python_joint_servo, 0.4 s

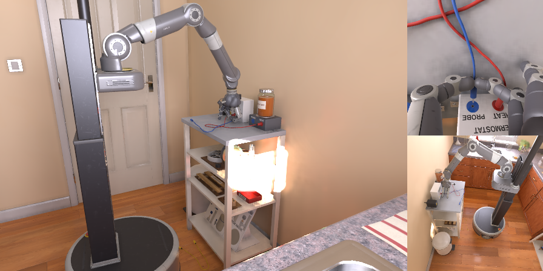R joints -3 62 7 84 -3 31 -108, 702 126 878, 12 15 -98, -21 97 13, 0, tips 0 -13 158, 30 94 177, 0 8 160, -30 94 176. Torso joints 918. Base. Camera -11 -1358 1292, 32 90 -30, 94 -34 -1
arm.servo_j([-0.054, 1.083, 0.120, 1.464, -0.057, 0.534, -1.879])
arm.gripper.move(0.000)
arm.move_thumb(0.000, -0.013, 0.158)
arm.move_index(0.030, 0.094, 0.177)
arm.move_middle(0.000, 0.008, 0.160)
arm.move_ring(-0.030, 0.094, 0.176)
torso.move(0.918)
base.move(0.000, 0.000, 0.000)

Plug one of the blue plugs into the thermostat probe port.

arm.servo_j([-0.058, 1.099, 0.117, 1.420, -0.067, 0.566, -1.883])
arm.move_thumb(0.000, -0.009, 0.156)
arm.move_middle(0.000, 0.002, 0.157)
arm.move_ring(-0.030, 0.095, 0.176)
